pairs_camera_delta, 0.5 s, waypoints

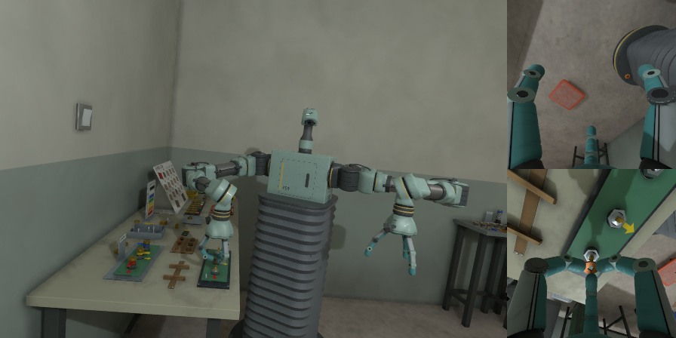R -126 313 958, -11 99 11, 99 10 9, 17, tips 0 -18 132, 14 8 132, -14 8 133. L 461 293 919, -12 99 11, -92 -15 36, 142, tips 0 82 147, 71 -41 147, -71 -41 147. Base. Camera 488, 11 -99 -11

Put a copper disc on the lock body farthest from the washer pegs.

R: position x=-1 y=+15 z=+2 rotation rx=+0.2 ry=-1.8 rz=-0.2 grip=-15 thumb thumb_x=+0 thumb_y=+3 thumb_z=-2 index index_x=-5 index_y=-2 index_z=-3 middle middle_x=+4 middle_y=-3 middle_z=-3 | L: position x=+0 y=+1 z=+0 rotation rx=+0.1 ry=+0.0 rz=+0.0 | base forward=+0 left=+0 turn_left=+0.0
